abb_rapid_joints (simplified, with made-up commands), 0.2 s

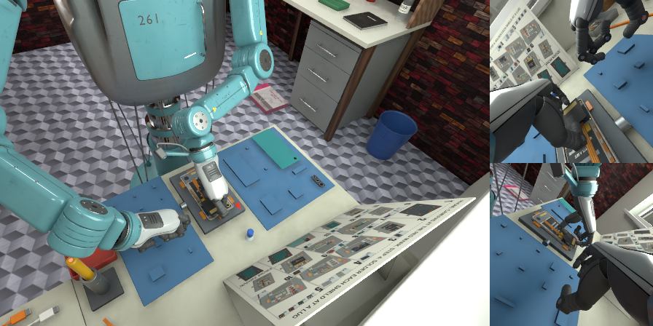R joints 49 40 -54 75 91 -65 -70, 489 -215 56, 0 0 -100, 9 100 0, 25, tips 16 19 106, 17 74 107, 7 44 74. L joints 40 -4 -71 77 -7 -79 72, 461 -74 29, 4 1 -100, -100 -1 -4, 26, tips 17 -19 106, 16 -76 108, 6 -44 65. Torso joints 320. Base. Camera 761 -257 641, -47 42 -77, 58 81 9
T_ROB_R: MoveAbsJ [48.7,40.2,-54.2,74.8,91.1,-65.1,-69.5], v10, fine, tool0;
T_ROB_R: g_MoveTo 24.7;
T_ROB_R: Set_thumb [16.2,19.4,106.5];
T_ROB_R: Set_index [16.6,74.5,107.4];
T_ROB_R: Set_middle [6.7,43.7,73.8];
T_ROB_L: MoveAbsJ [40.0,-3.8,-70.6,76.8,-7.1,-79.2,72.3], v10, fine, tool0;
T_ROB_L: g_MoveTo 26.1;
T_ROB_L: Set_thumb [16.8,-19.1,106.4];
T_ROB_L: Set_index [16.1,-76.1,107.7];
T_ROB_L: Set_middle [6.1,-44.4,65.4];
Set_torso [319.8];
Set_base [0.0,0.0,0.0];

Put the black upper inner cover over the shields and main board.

T_ROB_R: MoveAbsJ [48.7,40.3,-54.2,75.0,91.1,-65.1,-69.4], v10, fine, tool0;
T_ROB_R: g_MoveTo 24.9;
T_ROB_R: Set_thumb [16.1,19.2,106.4];
T_ROB_R: Set_index [16.0,74.1,107.2];
T_ROB_R: Set_middle [6.7,43.7,73.9];
T_ROB_L: MoveAbsJ [41.1,-3.6,-72.5,75.7,-5.8,-78.2,74.2], v40, fine, tool0;
T_ROB_L: g_MoveTo 11.2;
T_ROB_L: Set_thumb [16.6,-21.7,105.5];
T_ROB_L: Set_index [17.1,-72.9,106.7];
T_ROB_L: Set_middle [6.1,-44.4,65.3];
